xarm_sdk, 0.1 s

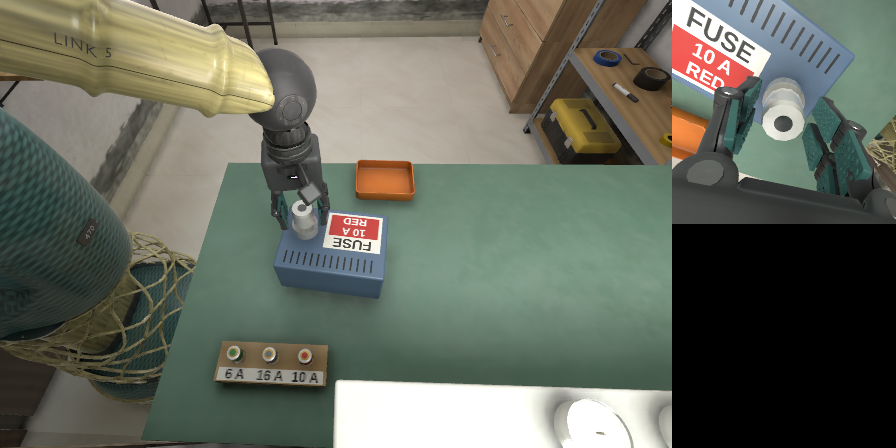R 687 -16 160, 0 0 -100, -99 -17 0, 54. Camera 773 -338 599, -5 56 -83, 100 5 -3
arm.set_servo_cartesian([687.0, -16.4, 159.8, -179.8, 0.1, -80.3])
arm.set_gripper_position(413)

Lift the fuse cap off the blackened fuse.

arm.set_servo_cartesian([686.4, -15.3, 158.6, -179.8, 0.1, -107.3])
